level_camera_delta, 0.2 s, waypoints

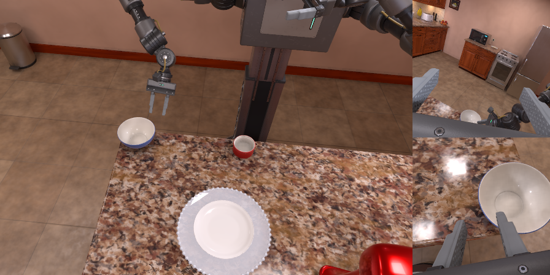R -158 829 817, -16 77 -62, -98 -17 5, 41. L 214 346 757, -97 7 -23, -24 -12 96, 110. Camera 956, 3 77 64, 100 -4 0

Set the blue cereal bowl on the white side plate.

R493537469 L500500500
